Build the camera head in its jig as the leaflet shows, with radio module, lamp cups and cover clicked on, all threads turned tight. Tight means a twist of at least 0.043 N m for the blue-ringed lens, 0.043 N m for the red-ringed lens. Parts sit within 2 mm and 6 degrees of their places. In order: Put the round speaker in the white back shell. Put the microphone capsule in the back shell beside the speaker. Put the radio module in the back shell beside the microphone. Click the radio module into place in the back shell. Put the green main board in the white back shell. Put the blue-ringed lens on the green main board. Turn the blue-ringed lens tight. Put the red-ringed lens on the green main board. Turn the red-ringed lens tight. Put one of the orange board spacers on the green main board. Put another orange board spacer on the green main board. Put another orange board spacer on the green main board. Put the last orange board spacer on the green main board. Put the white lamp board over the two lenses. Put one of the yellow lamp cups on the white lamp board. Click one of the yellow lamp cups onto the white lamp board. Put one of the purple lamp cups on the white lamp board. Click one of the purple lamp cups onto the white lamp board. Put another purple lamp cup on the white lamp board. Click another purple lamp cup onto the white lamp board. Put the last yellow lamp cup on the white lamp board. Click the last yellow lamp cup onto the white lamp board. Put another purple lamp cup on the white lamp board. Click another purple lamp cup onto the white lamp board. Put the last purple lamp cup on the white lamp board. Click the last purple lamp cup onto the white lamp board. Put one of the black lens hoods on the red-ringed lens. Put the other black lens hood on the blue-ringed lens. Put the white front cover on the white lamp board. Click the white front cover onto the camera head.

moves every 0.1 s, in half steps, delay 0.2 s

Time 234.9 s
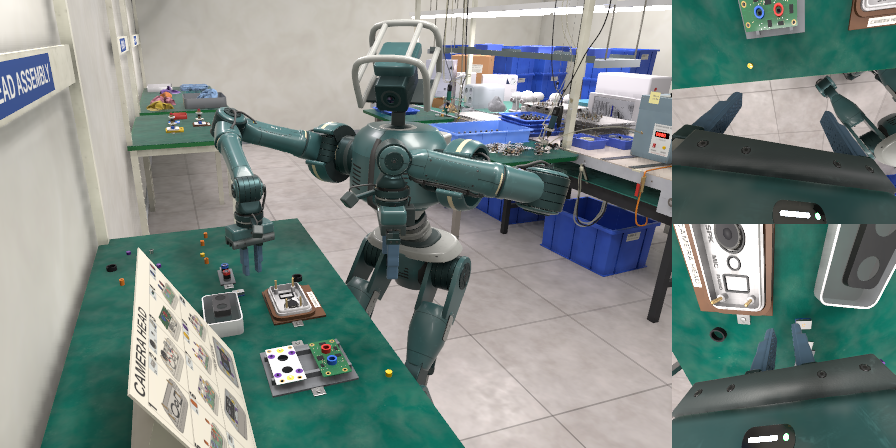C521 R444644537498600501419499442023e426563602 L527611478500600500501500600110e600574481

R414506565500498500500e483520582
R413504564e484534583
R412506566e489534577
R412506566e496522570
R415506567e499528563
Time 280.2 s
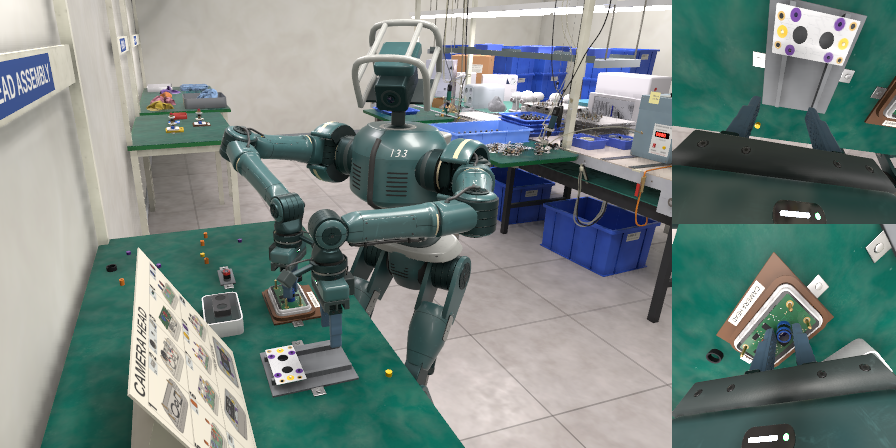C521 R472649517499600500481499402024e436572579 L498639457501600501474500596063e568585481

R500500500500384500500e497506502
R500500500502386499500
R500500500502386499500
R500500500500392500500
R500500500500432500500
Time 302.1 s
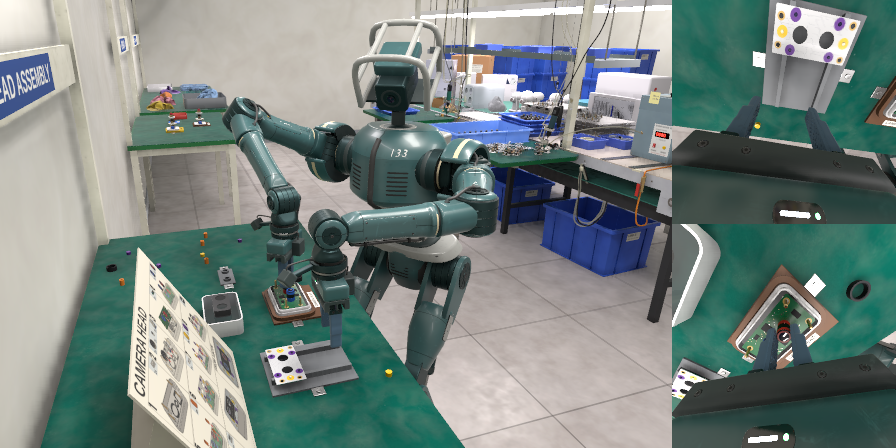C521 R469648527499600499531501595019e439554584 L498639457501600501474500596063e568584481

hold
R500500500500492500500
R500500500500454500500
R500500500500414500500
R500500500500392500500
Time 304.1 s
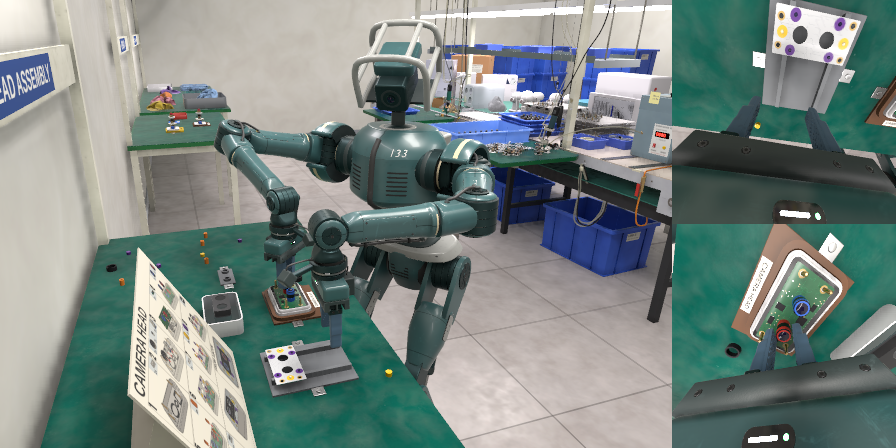C521 R469648527499600499463499407024e431569587 L498639457501600501474500596063e568585481

R500500500500386500500e499506498
R500500500500386500500
R500500500500388500500
R500502500500388500500
R500500500500388500500
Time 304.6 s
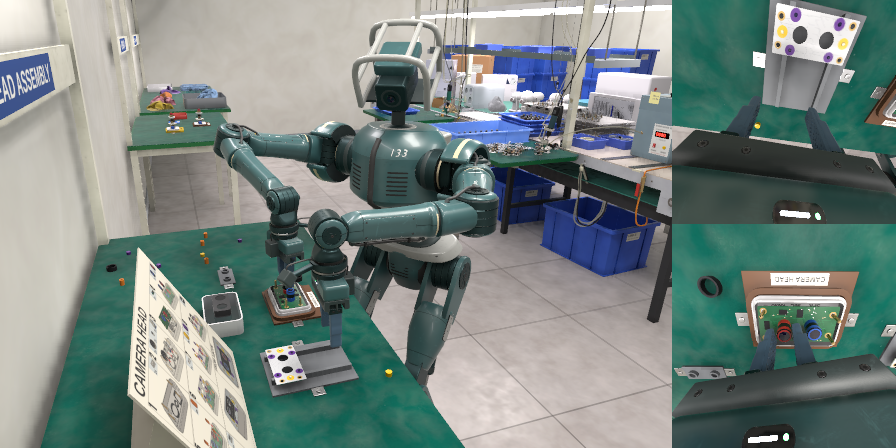C521 R469648527499600499561500420024e430572588 L498638457501600501474500596063e568584481

R500500500500394500500e498506501
R500500500500432500500
hold
hold
R500500500500500500494
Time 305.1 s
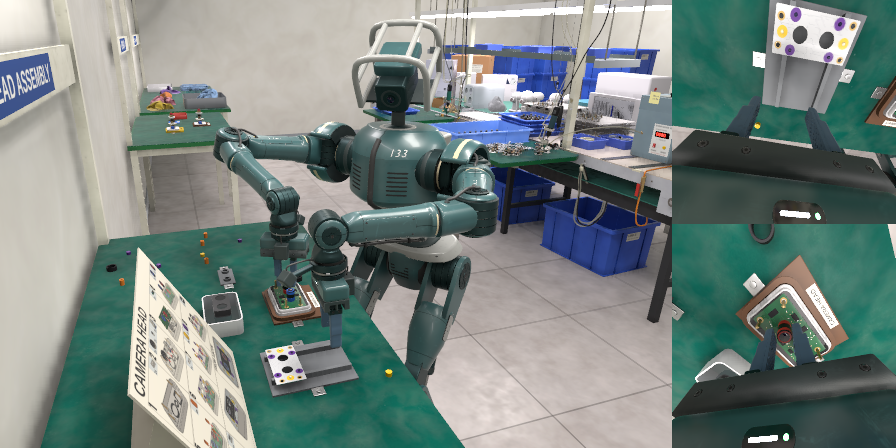C521 R469648527499600500599501489024e429574588 L498639457501600501474500596063e568585481

hold
hold
R500500500500500500497
R500500500500508500500
R500500500500546500500
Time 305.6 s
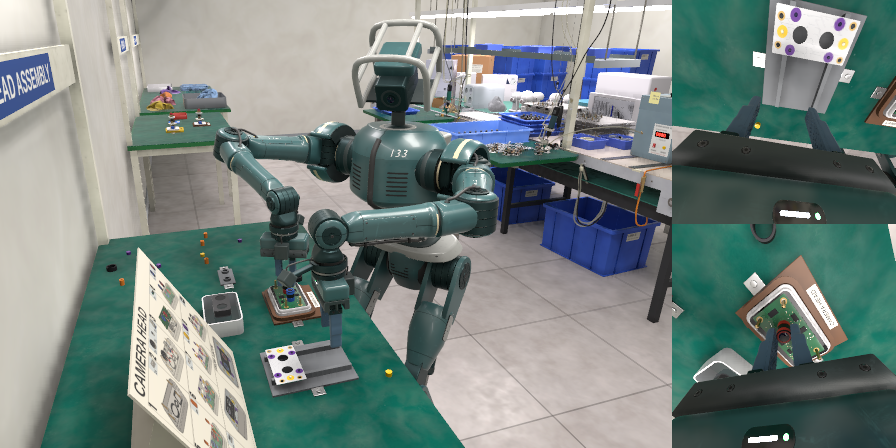C521 R469648527499600500599501489019e429574588 L498638457501600501474500596063e568585481

R500500500500588500500
R500500500500610500500e505486497
R500500500500616500500
R500500500500616500500
R500500500500614500500
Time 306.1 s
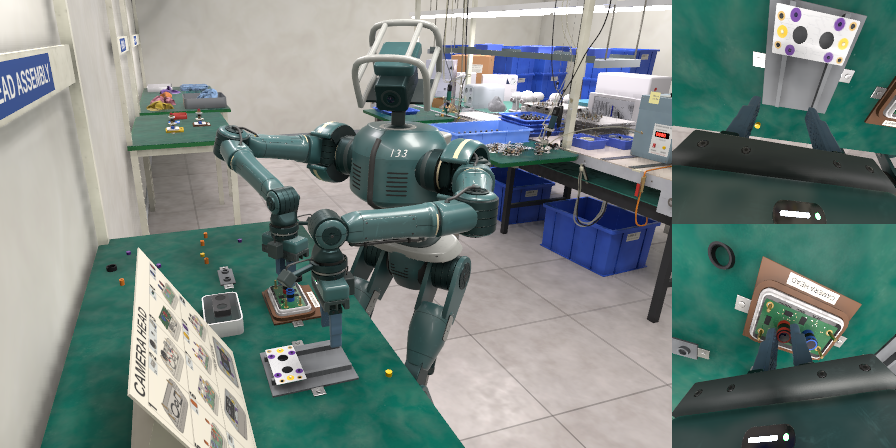C521 R469648527499600499574500433019e430573588 L498638457501600501474500596063e568585481

R500500500500614500500
R500500500500616500500e504484499
R500500500500616500500
R500500500500614500500
R498500501500614500500
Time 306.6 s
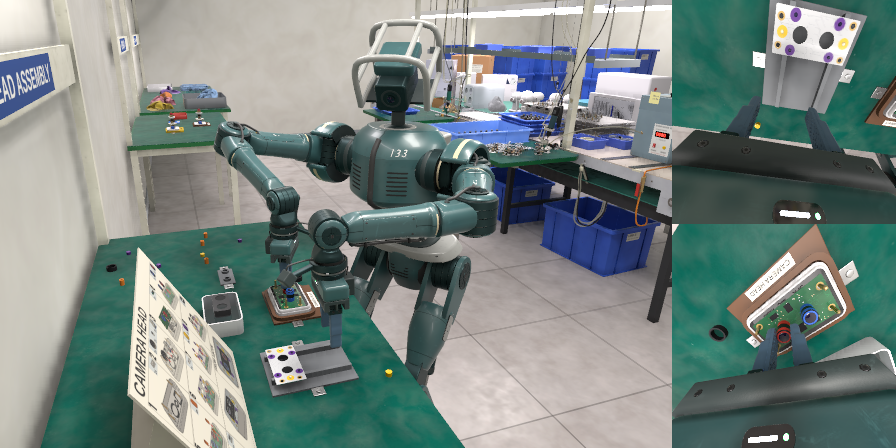C521 R469648527499600499478499402019e431570587 L498639457501600501474500596063e568585481

R498500501500616500500e506484498
R501500502500616500500
R501500502500614500500
R501502502502614499500
R498502501502614499500e509482496
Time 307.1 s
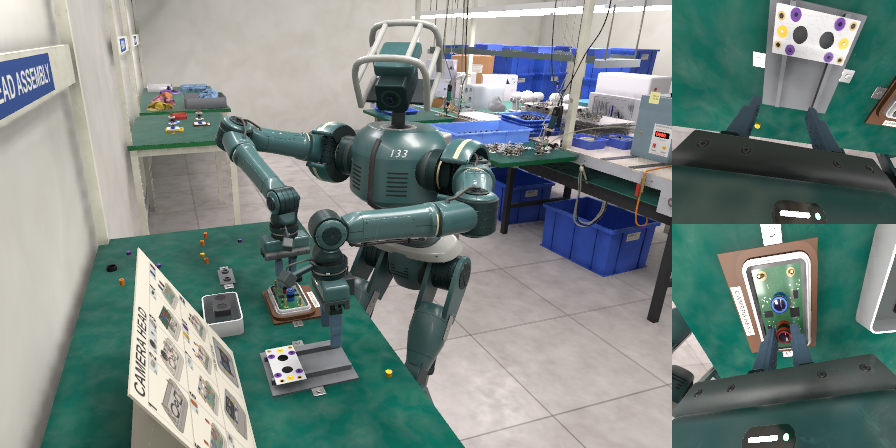C521 R469648527499600499405499470019e432567587 L498639457501600501474500596063e568585481

R498502501500616500500
R498502501500616500500
R501502502500614500500
R501502502502614499500
R501502502502614499500e514478493
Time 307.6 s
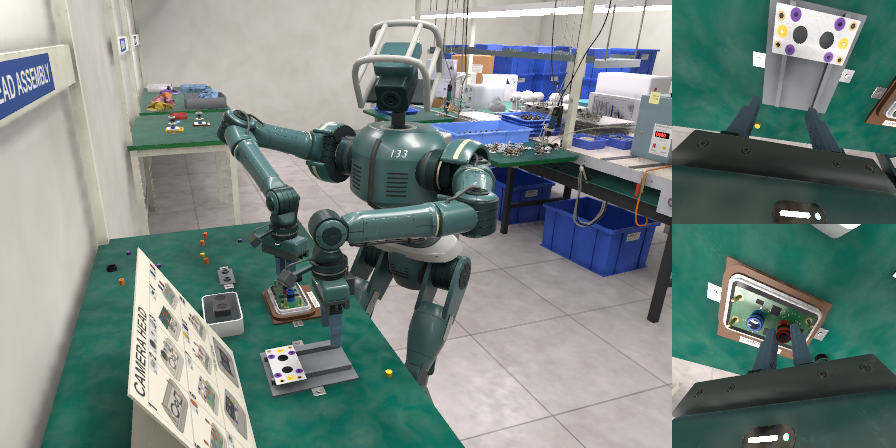C521 R469648527499600499426500567019e434562586 L498639457501600501474500596063e568585481

R500502500500616500500
R500502500500616500500
R500502500500608500500
R500502500500568500500
R500502500500526500500
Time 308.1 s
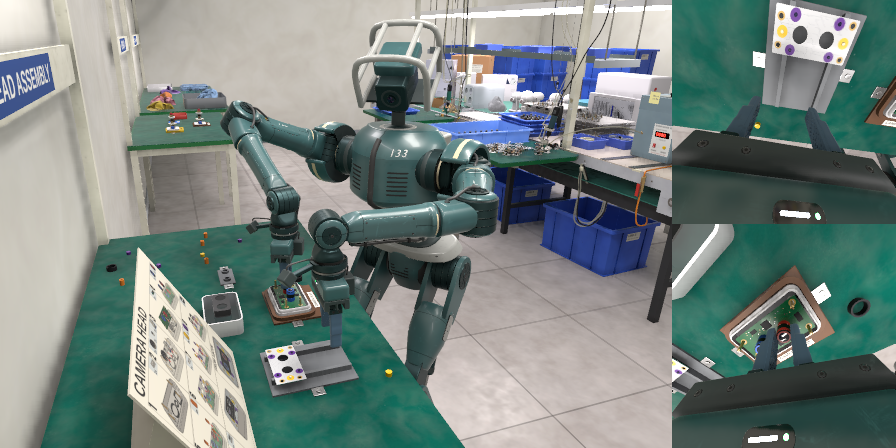C521 R469648527499600499520501598019e438557585 L498638457501600501474500596063e568585481

hold
hold
R500502500500498500505
hold
hold
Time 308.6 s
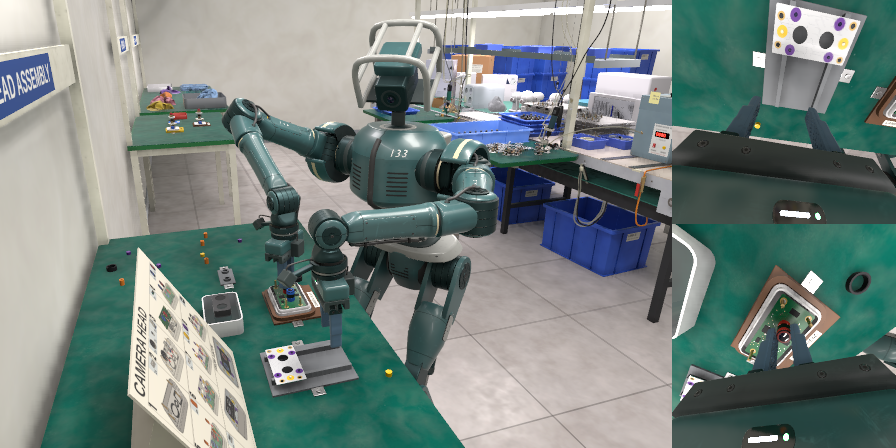C521 R469648527499600499540501592019e439555584 L498639457501600501474500596063e568585481

hold
R500498500500492500500
R500500500500454500500
R500500500500412500500
R500500500500390500500
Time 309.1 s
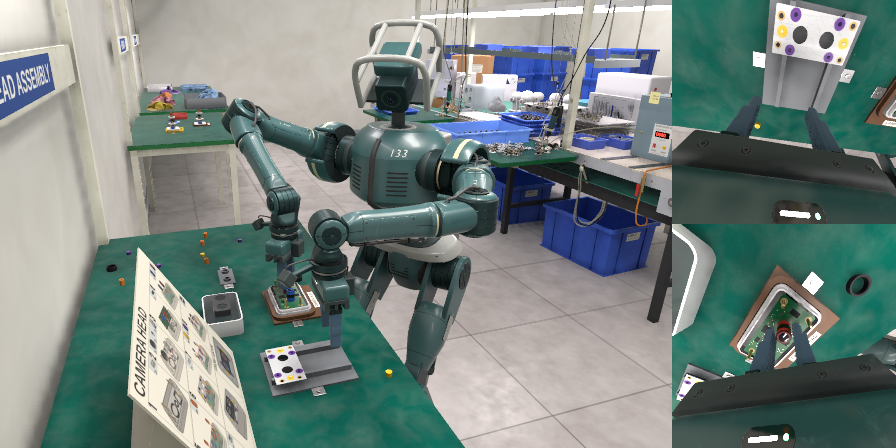C521 R469648527499600499535501594024e439555584 L498638457501600501474500596063e568585481

R499500498500386500500
R500500500500384500500e491516501
R500500500500384500500
R500500500500384500500
R500500500500386500500
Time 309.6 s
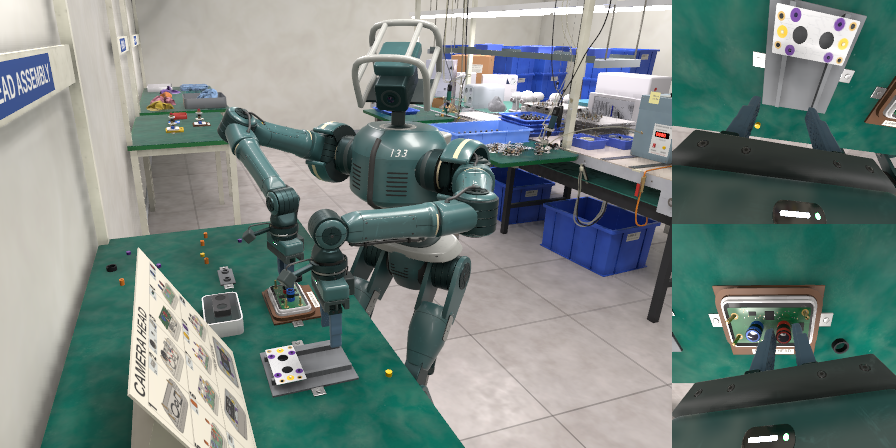C521 R469649527499600499440500580024e435561585 L498638457501600501474500596063e568584481

R500500500500386500500
R500500500500386500500e493512504
R500500500500384500500
R500498500500384500500
R500500500500386500500
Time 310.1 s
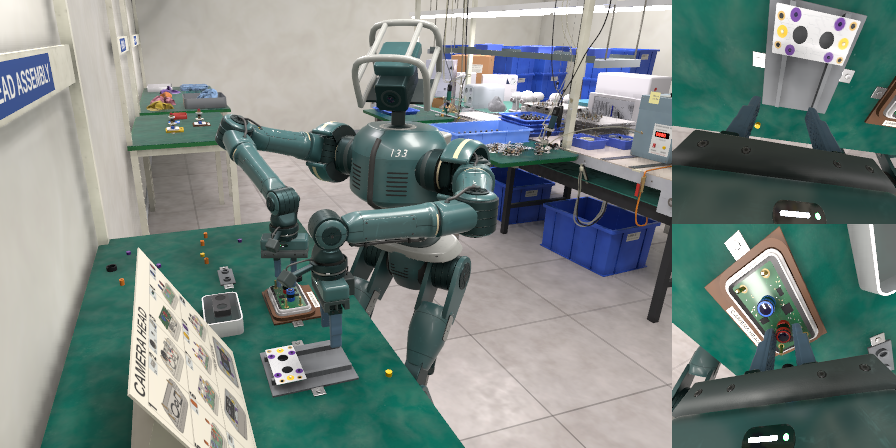C521 R469649527499600500401499489024e433566586 L498639457501600501474500596063e568585481

R500500500500386500500e495510503
R500500500500384500500
R500500500500384500500
R500502500500386500500e496512501
R500500500500386500500
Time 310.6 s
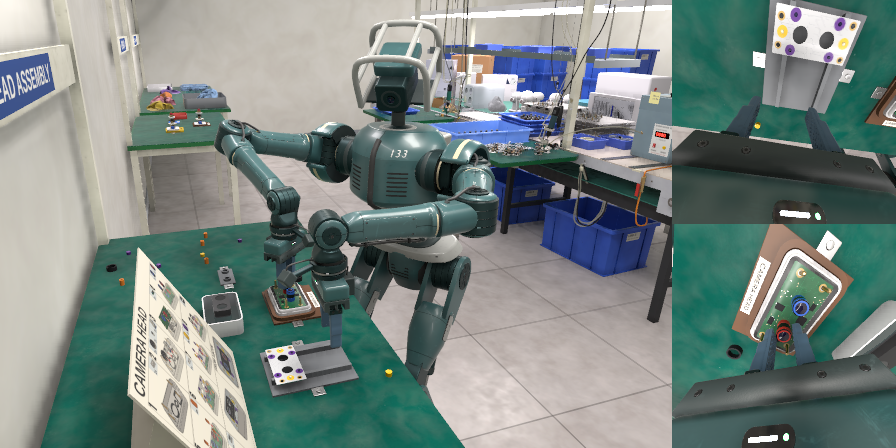C521 R469648527499600500451499413024e431569587 L498639457501600501474500596063e568585481

R500500500500384500500
R500500500500384500500e497510502
R500500500500386500500
R500500500500386500500
R500500500500386500500e497508502
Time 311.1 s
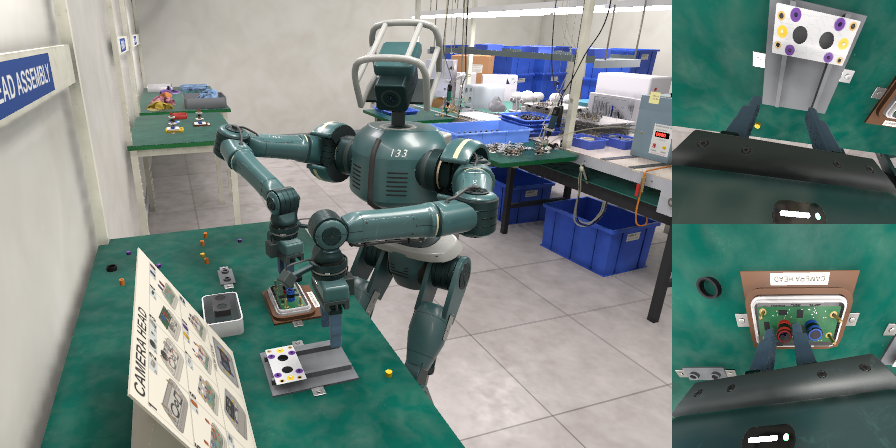C521 R469649527499600499560500420024e430572588 L498639457501600501474500596063e568585481

R500500500500392500500
R500500500500430500500
hold
hold
R500500500500500500493
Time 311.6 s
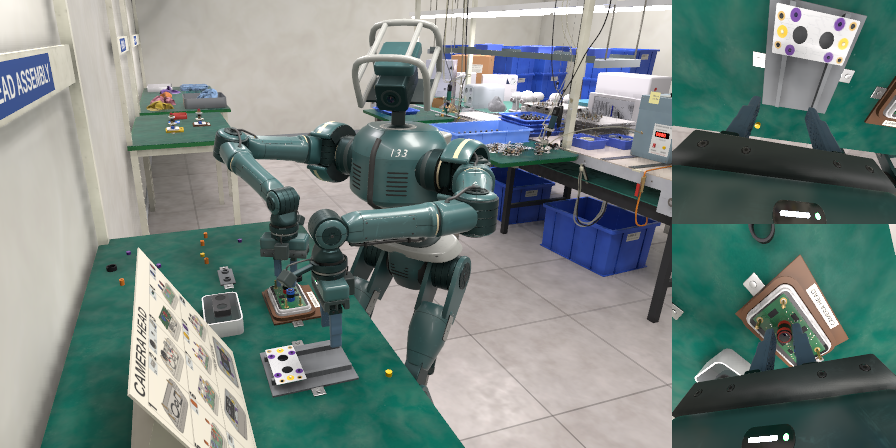C521 R469649527499600499599501488024e429575588 L498638457501600501474500596063e568584481

hold
hold
hold
R500500500500508500500
R500500500500546500500
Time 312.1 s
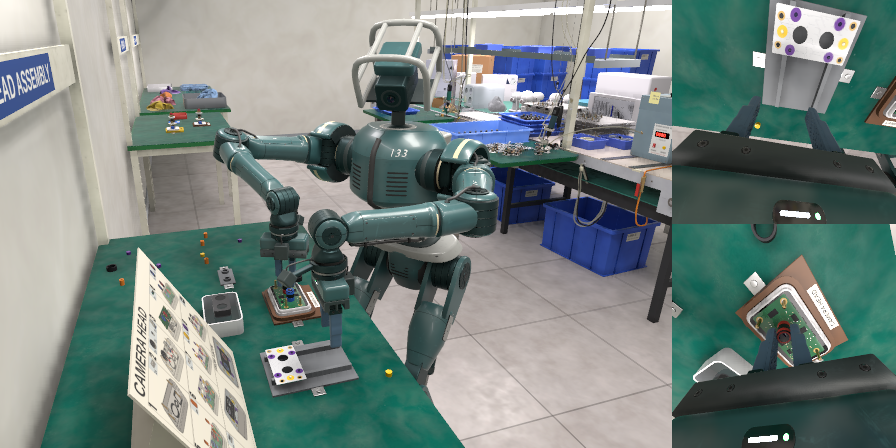C521 R469649527499600499599501490019e429575588 L498639457501600501474500596063e568584481

R500500500500588500500e505488497
R500500500500610500500
R500500500500616500500
R500500500502616499500
R500500500502614499500
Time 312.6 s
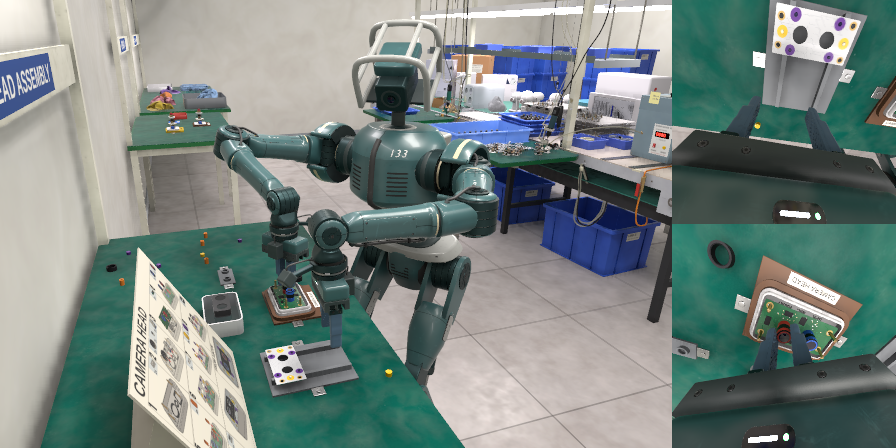C521 R469649527499600499574500433019e430573588 L498639457501600501474500596063e568585481

R500500500500614500500e505486497
R500500500500616500500
R500500500500616500500
R500502500500614500500
R501502502500614500500e506482498
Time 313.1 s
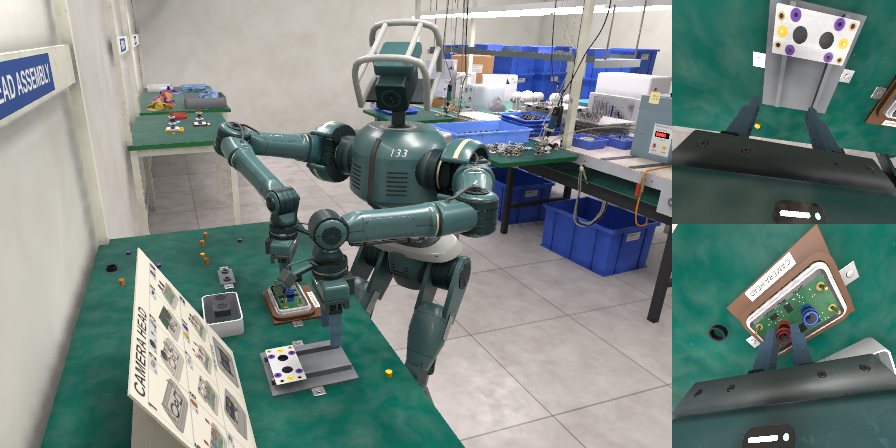C521 R469649527499600499479499402019e431570587 L498638457501600501474500596063e568584481

R501502502500616500500
R499502503500616500500
R499502503502614499500
R499502503502614499500
R499502503500616500500e509482496
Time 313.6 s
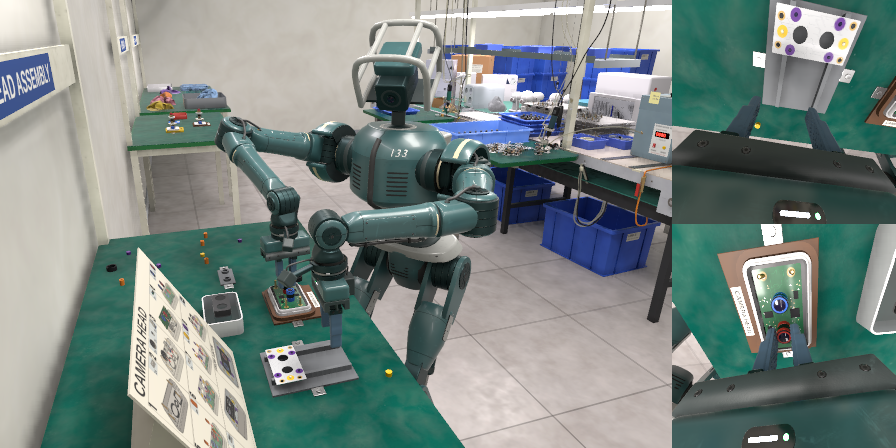C521 R469649527499600499405499469019e432567587 L498639457501600501474500596063e568585481

R499502503500616500500
R501502502502614499500
R501502502502614499500
R501502502503614501500e514478493
R501502502500614500500
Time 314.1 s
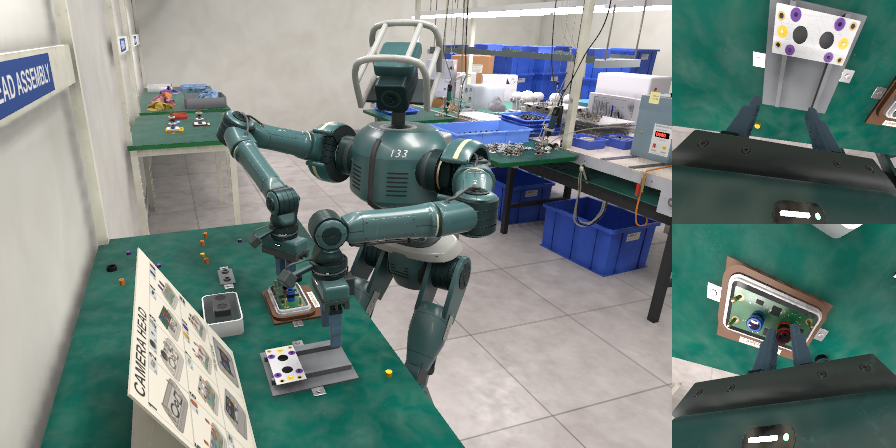C521 R469649527499600499425500567019e434563586 L498639457501600501474500596063e568585481

R501502502500616500500
R500502500502616499500
R500502500502608499500
R500502500500568500500
R500502500500526500500
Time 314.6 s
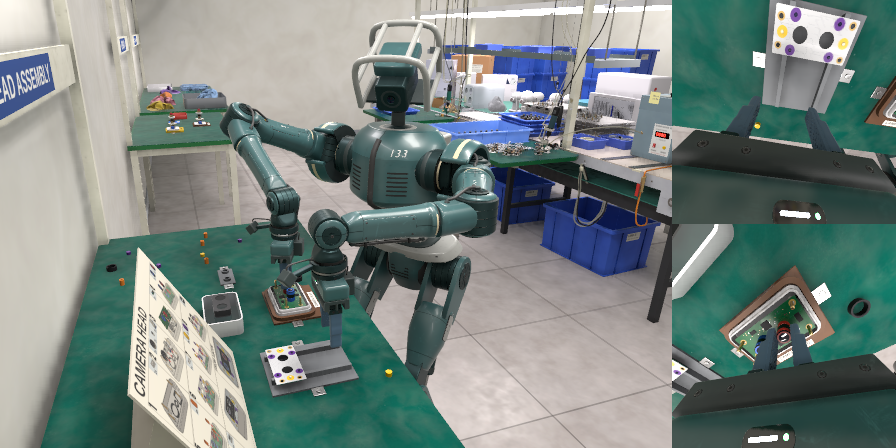C521 R469649527499600499520501598019e437558585 L498638457501600501474500596063e568585481

hold
hold
R500502500500498500505
hold
R500500500500492500500
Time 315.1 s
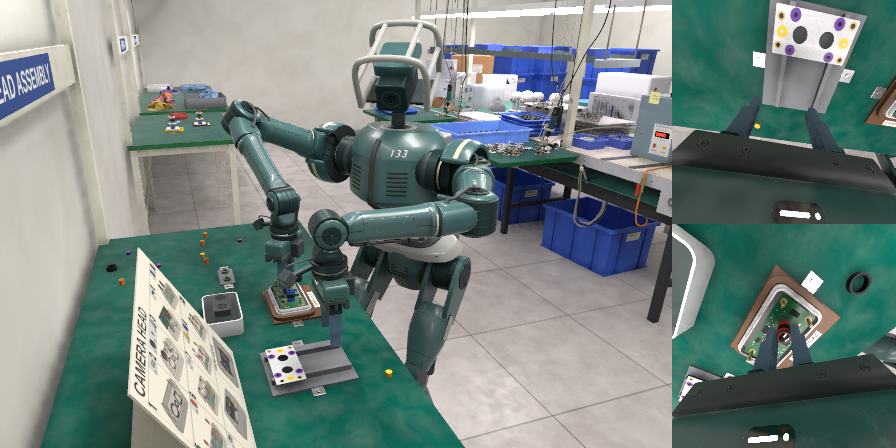C521 R469649527499600499540501592020e438556584 L498638457501600501474500596063e568585481

R500498500500454500500
R499498498500410500500
R499500498500388500500e488518503
R500500500500386500500
R500500500500386500500
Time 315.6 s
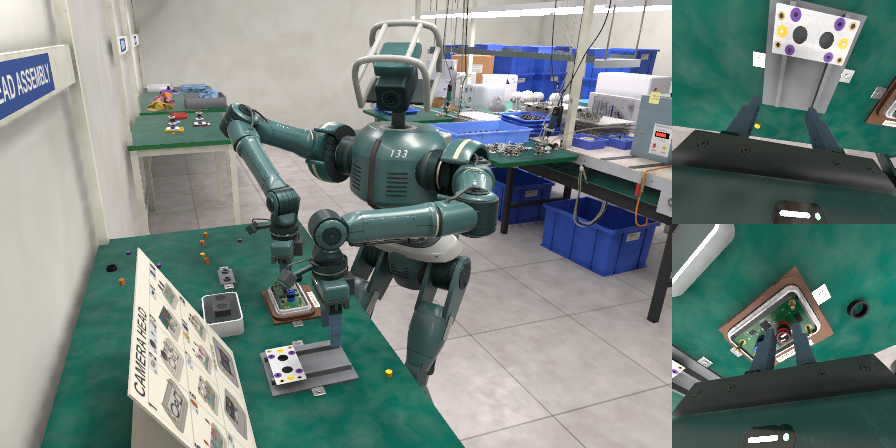C521 R469649527499600500498500600024e437558585 L498638457501600501474500596063e568585481

R500500500500384500500
R500500500500384500500
R500500500500386500500e492514503
R500500500500386500500
R500500500500386500500
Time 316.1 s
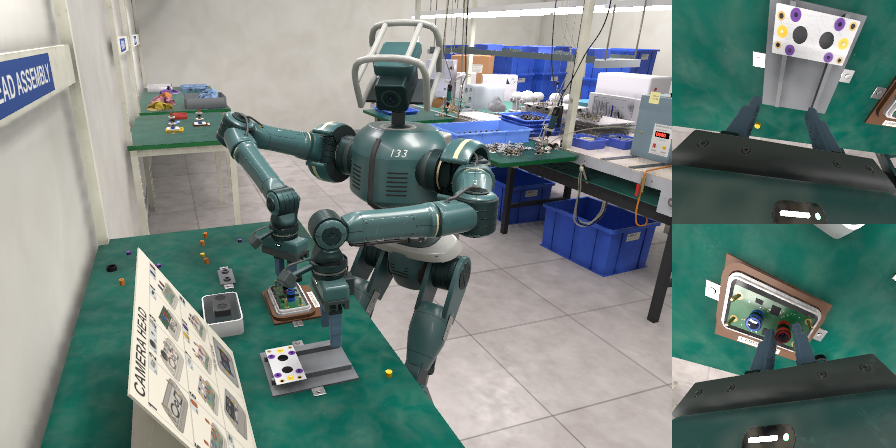C521 R469649527499600500412499548024e434564586 L498639457501600501474500596063e568585481

R500500500500384500500
R500500500500384500500e495510503
R500500500500386500500
R500500500500386500500
R500502500500384500500
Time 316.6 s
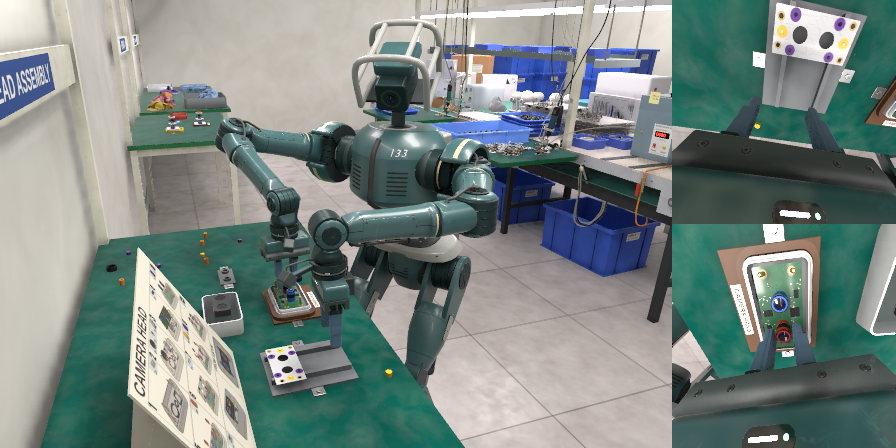C521 R469649527499600500414499449024e432568586 L498639457501600501474500596063e568585481

R500502500500384500500e495510503
R500500500500386500500
R500498500500386500500
R500500500502384499500
R500500500502384499500e498504501
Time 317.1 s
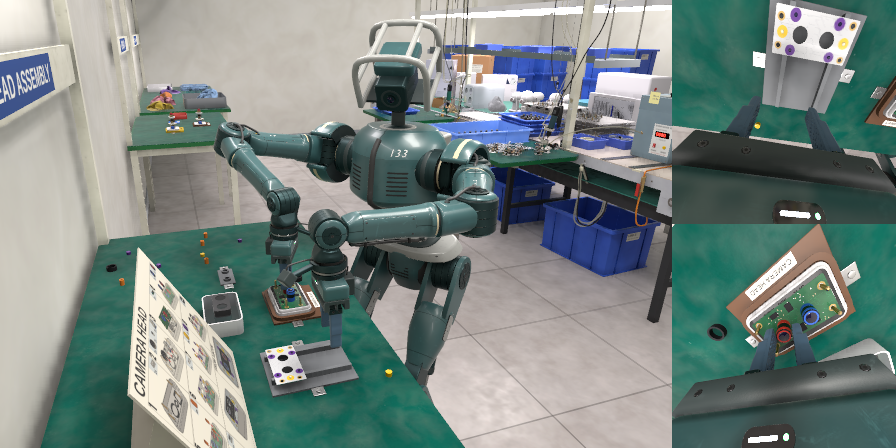C521 R469649527499600499501499400024e431571587 L498638457501600501474500596063e568585481

R500500500500386500500
R500500500500386500500
R500500500500386500500
R500500500500392500500
R500500500500430500500
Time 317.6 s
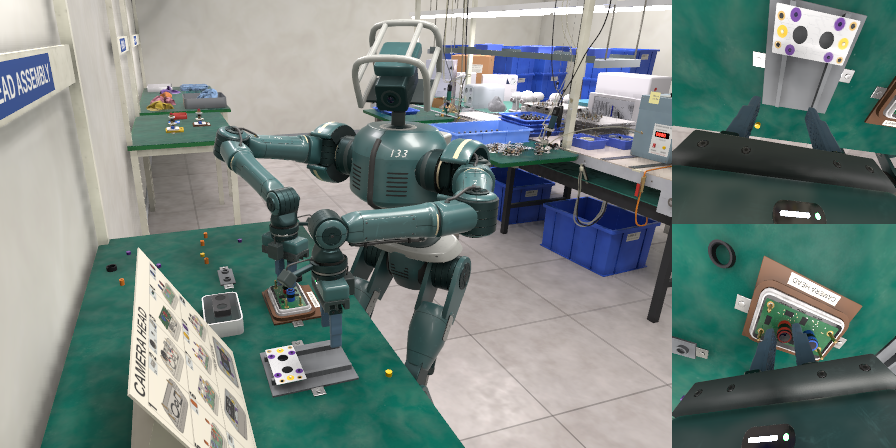C521 R469649527499600500587501451024e430573588 L498639457501600501474500596063e568585481

hold
hold
R500500500500500500494
hold
hold
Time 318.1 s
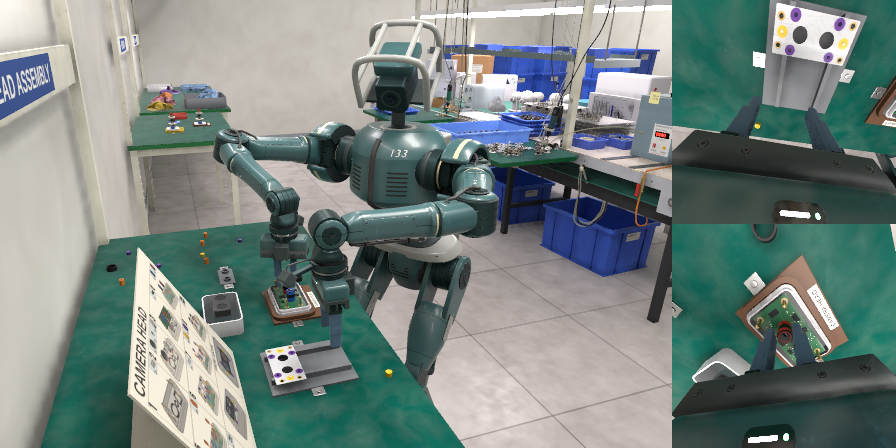C521 R469649527499600500599501490024e429575588 L498639457501600501474500596063e568585481

R500500500500500500497
R500500500500508500500e502492499
R500500500500546500500e503488498
R500500500500590500500
R500500500500610500500
R500500500500614500500
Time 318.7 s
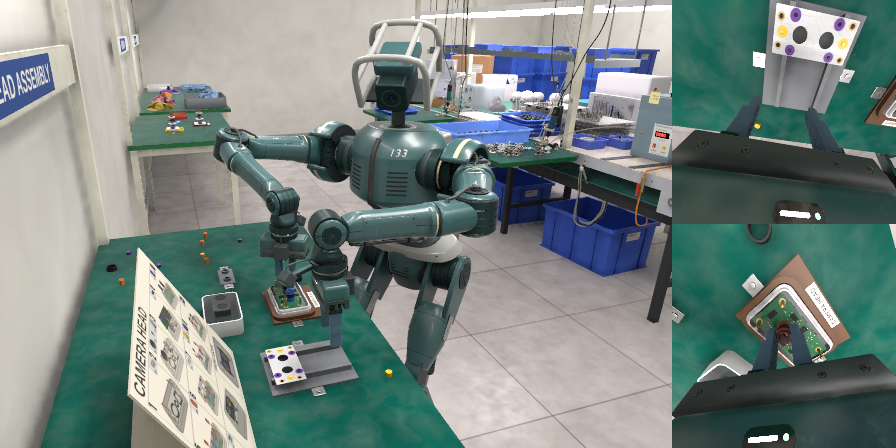C521 R469649527499600500597501477019e430574588 L498638457501600501474500596063e568584481

R500500500500616500500
R500500500500616500500e505488497
R500500500500614500500
R500500500500614500500
R500500500500614500500e507486496
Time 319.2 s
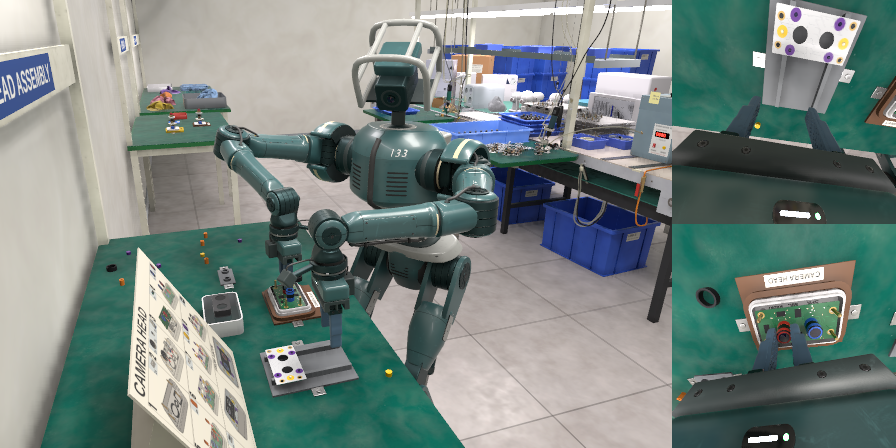C521 R469649527499600499531500405019e430572587 L498639457501600501474500596063e568585481

R500502500500616500500
R501502502500616500500
R499502503500614500500
R499502503500614500500
R499502503500616500500e508482497
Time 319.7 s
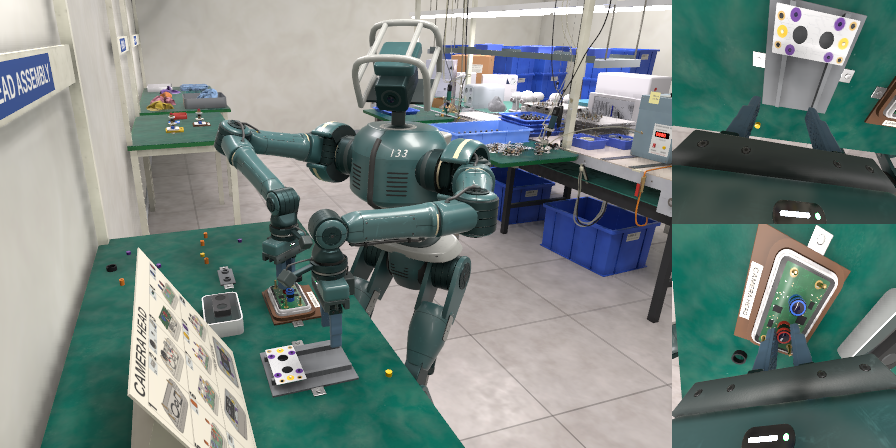C521 R469649527499600499433499426019e431569587 L498638457501600501474500596063e568585481

R501502502500616500500
R501502502502614499500
R501502502502614499500
R498502501500614500500
R499502503500616500500e511478495
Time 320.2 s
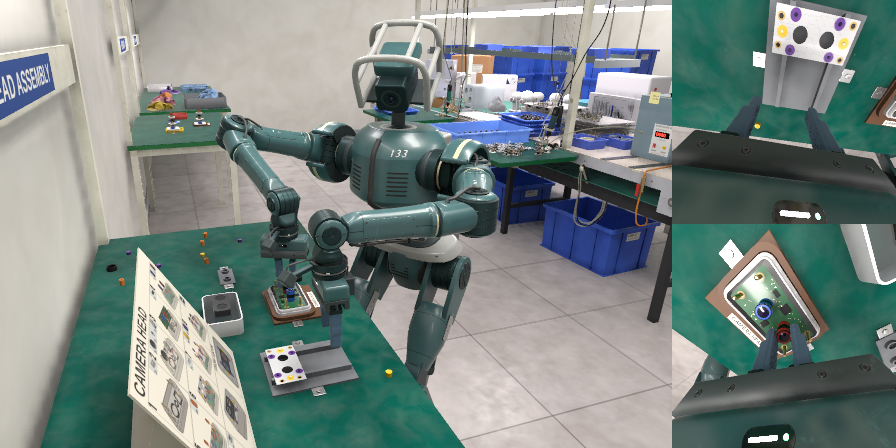C521 R469649527499600499402500520019e433565586 L498639457501600501474500596063e568585481

R501502502500616500500
R501502502502616499500
R498502501502614499500
R496502501500616500500
R497502502501610502500
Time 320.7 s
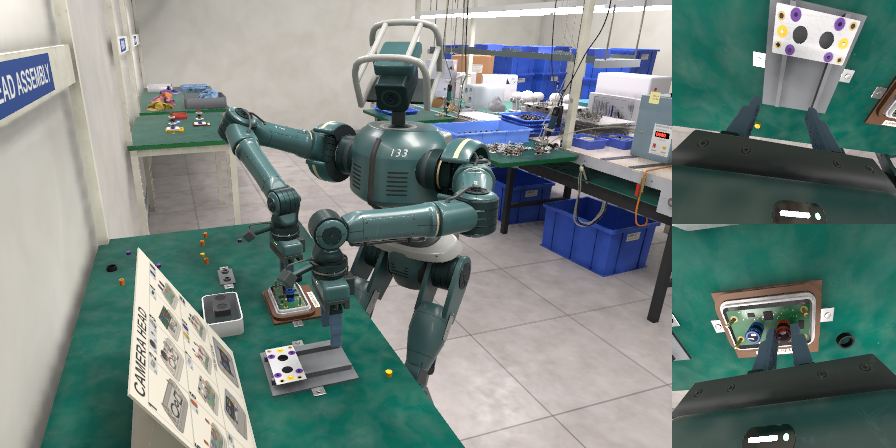C521 R469649527499600499468501595020e435561585 L498638457501600501474500596063e568584481

R498502501501570502500
hold
hold
R500500500500502500500
hold
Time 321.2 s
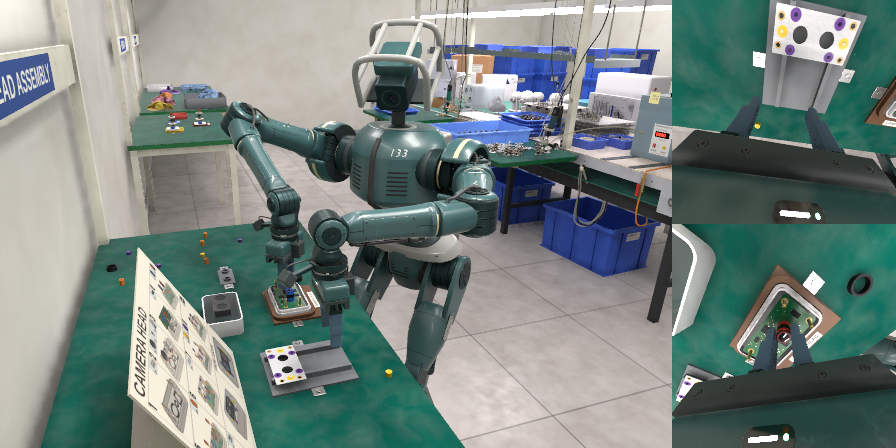C521 R469649527499600499538501592019e438557584 L498639457501600501474500596063e568584481

hold
R498500501500500500505
hold
R500498500
R502484499
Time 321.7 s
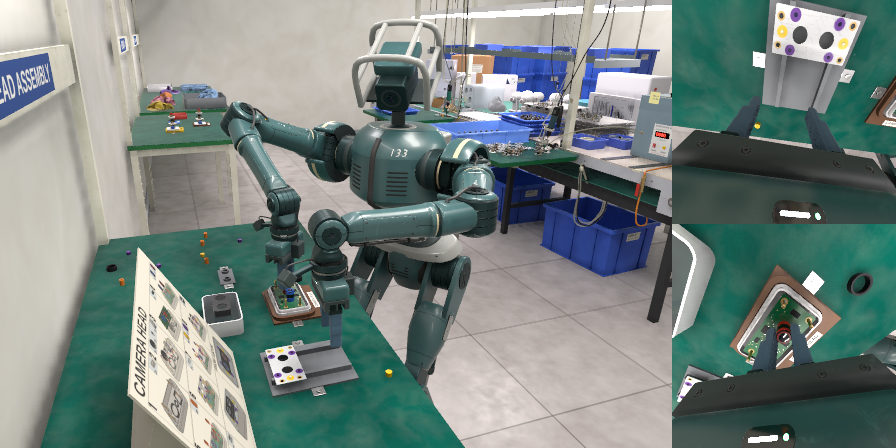C521 R469649527499600499539501592024e438557584 L498639457501600501474500596063e568584481

R498470501
R489464509
R478468522e490478536
R455478540e476484554
R434490559e464494575
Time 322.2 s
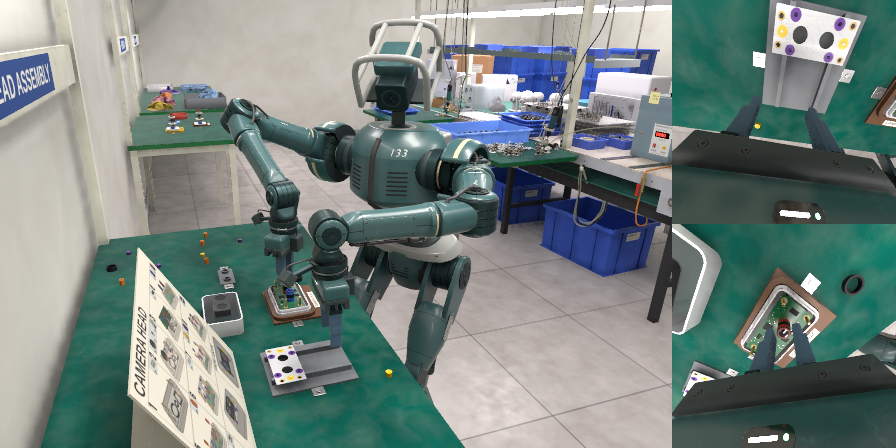C521 R468644528499600499539501592024e437555587 L498639457501600501474500596063e568584481

R420502571e450514591
R417508573e443544601
R415512574e446558609
R414512577e458560610
R414512577e474550604
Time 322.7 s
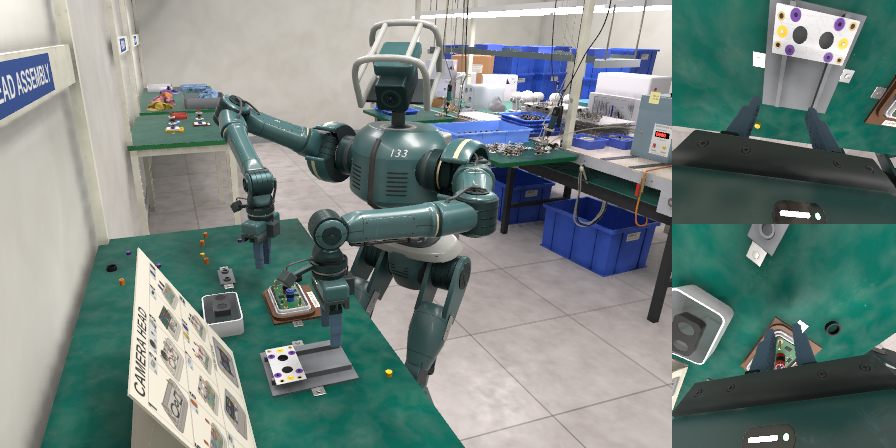C521 R453642541499600499539501592024e427557607 L498638457501600501474500596063e568585481

R414512577e484552602
R416512576e494548598
R415512574
R415512574e508542584
R417516573
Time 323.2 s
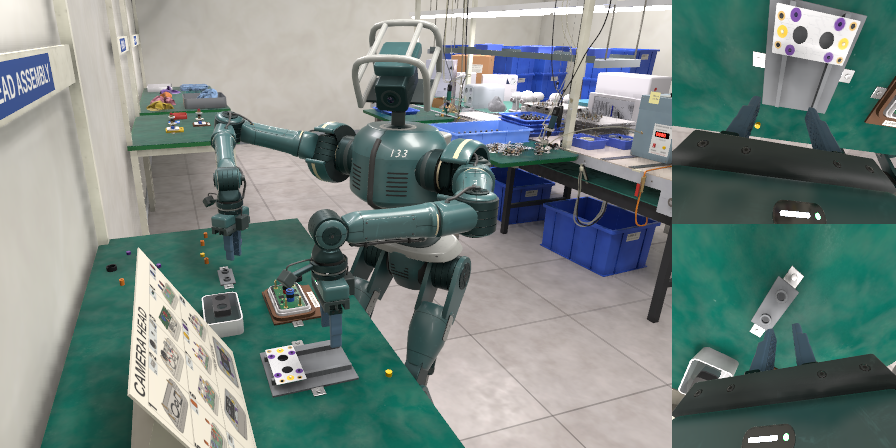C521 R428645563499600499539501592024e420571636 L498639457501600501474500596063e568585481

R426522566
R439528553
R462528533
R481526515
R494516506
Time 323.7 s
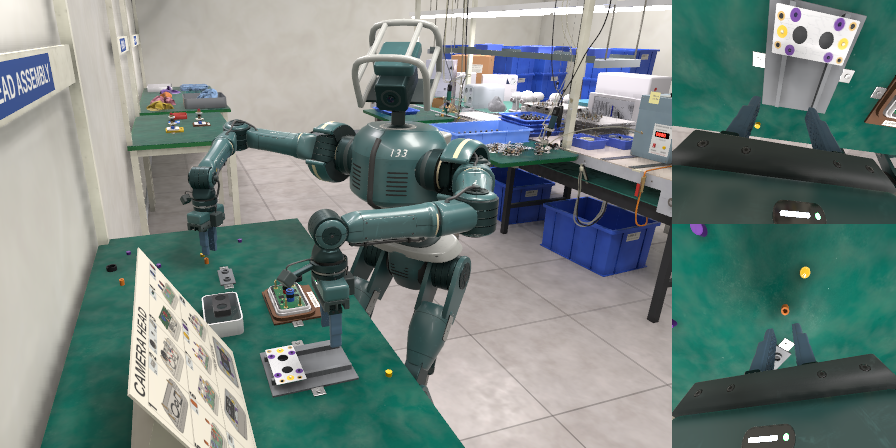C521 R408650581499600500539501592024e422580653 L498638457501600501474500596063e568584481

hold
hold
hold
hold
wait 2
R499506498
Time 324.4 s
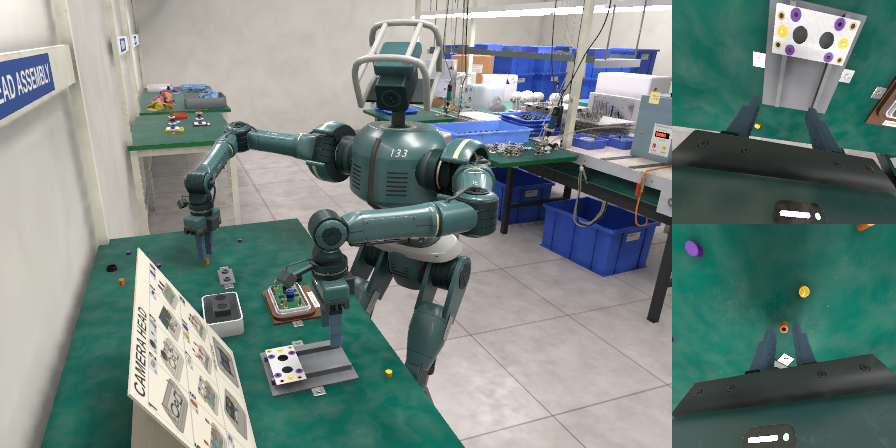C521 R406654583499600500539501592024e423581654 L498639457501600501474500596063e568584481

R497512499502498499500
R498518501
R501518502
R501514502
R500508500
R499504498e499512503
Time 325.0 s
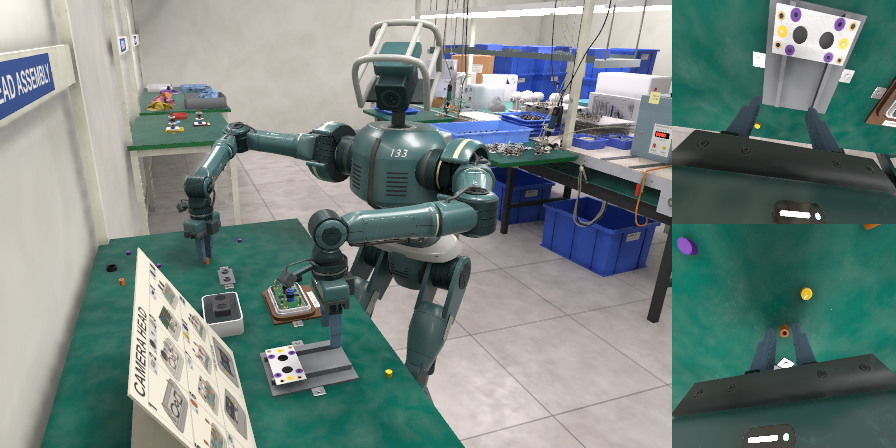C521 R406657583499600501538500592024e422582653 L498639457501600501474500596063e568584481

Re501508504
hold
R500500500500500500486
hold
hold
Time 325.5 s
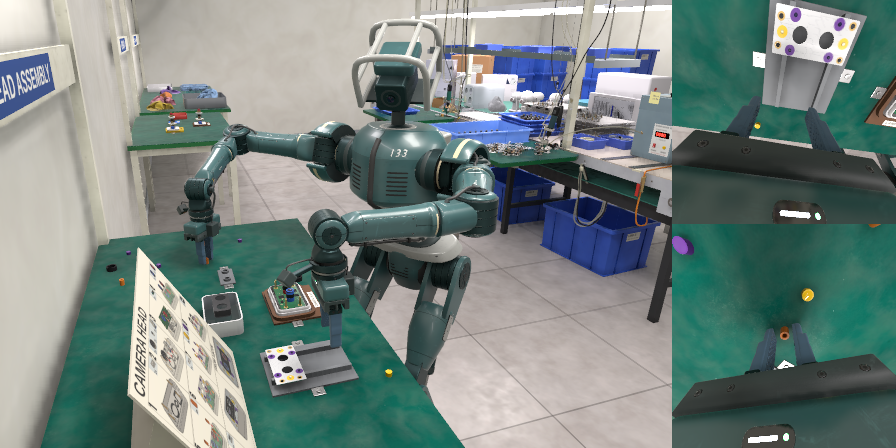C521 R405658583499600501538500592024e422583653 L498638457501600501474500596063e568584481

hold
R500500500500500500497
hold
R500498500
R503486498500498500500
R511474491500496500500
R528466477500490500500
